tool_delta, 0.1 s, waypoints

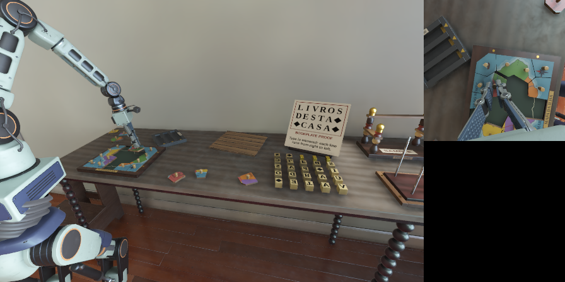R -415 411 926, 18 98 4, 15 1 -99, 11. Base. Camera 488, -3 42 91, 100 7 0

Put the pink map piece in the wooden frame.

R498505509499500499496 B500500500
